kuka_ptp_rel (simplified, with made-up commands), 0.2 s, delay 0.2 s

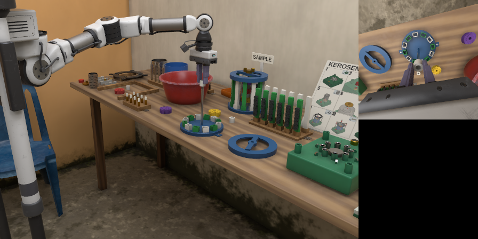R joints -14 103 93 65 76 93 137, 839 -205 208, -2 -1 -100, 13 99 -1, 23. Torso joints 644. Base. Camera -231 -1063 558, 69 63 -35, 68 -74 0

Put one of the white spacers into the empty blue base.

PTP_REL {A1 -4.51, A2 0.36, A3 0.80, A4 10.33, A5 5.61, A6 -8.24, A7 -6.22}
GRIP(21.8)
